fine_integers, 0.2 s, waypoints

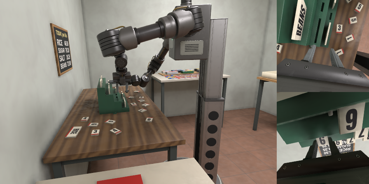R 599 -210 156, 96 27 0, -27 96 0, 35. L 451 52 157, 10 -34 -94, -96 -26 0, 47. Base. Camera 240 1108 419, 10 -96 -25, -100 -9 -4
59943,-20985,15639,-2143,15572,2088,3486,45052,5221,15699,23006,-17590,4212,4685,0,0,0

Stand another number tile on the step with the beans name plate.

59930,-21021,15564,-2154,15592,2066,4709,45037,5191,15705,23008,-17593,4212,4685,-2,0,1
